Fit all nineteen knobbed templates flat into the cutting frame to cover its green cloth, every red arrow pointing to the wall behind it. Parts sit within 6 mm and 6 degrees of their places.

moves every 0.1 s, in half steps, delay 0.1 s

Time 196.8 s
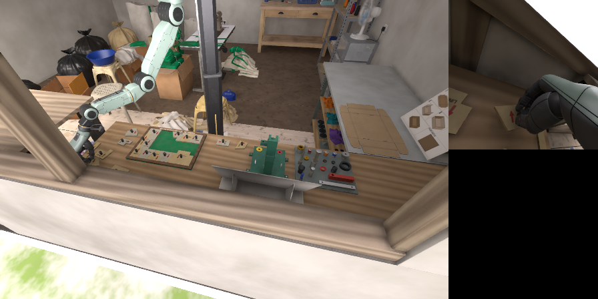C544 R308700444500600500439499421005t519543649i531568651m508567649r487550569e378636535

R559486544500508500500
R569494554500508498500
R576500559502510498500
R584502564502510498500
R591502568502510498500
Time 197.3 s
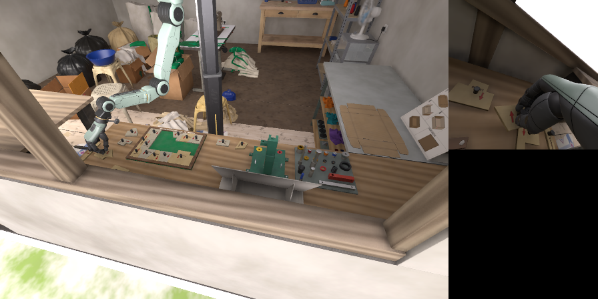C544 R326697458499600499433499426005t519543649i531568651m508567649r487550569e394651549

R595502571502510498500
R596502575502510498500
R596504575502510498500
R596504573502508498500
R596502573500508498500
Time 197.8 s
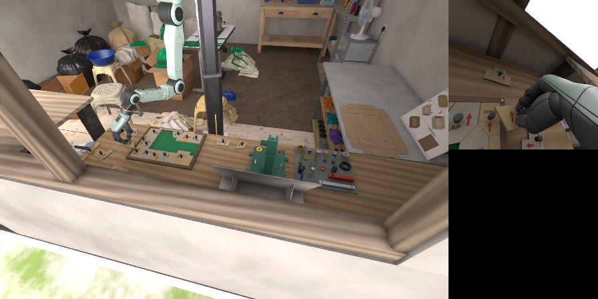C544 R352697478499600499426499433005t519543649i531568651m508567649r487550569e413661571

R598502573500506498500
R596502573502504498500
R596502575502504498500
R596504573
R593506570t500506498i499495498r500501500
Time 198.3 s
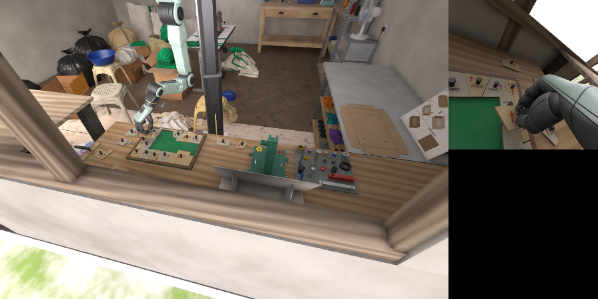C544 R379697498499600499422499437005t519543649i531568651m508567649r487550569e428663597

R584508564
R567516553
R546530535502498498500
R527540519
R511542506
